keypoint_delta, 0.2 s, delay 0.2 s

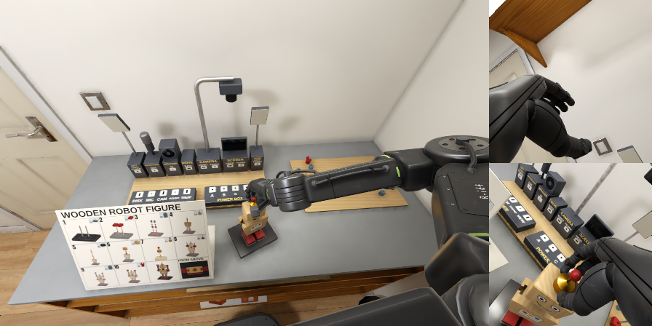R 31 518 306, -11 99 -4, -39 -1 92, 20, tips 10 23 103, 22 56 105, 3 56 105, -8 36 47, -18 35 43. L -441 170 242, 1 59 80, 26 77 -58, 50, tips 13 -8 104, 17 -71 106, 3 -70 105, -11 -71 102, -23 -72 92. Base. Head -12 48. Camera 1599, 0 74 67, 100 0 0

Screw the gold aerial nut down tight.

R500500500504499491496499509t502495501i498504500m501505501r500499505l500499503 L500500500t500500500i500500500m500499500r500500500l500500500 B500500500
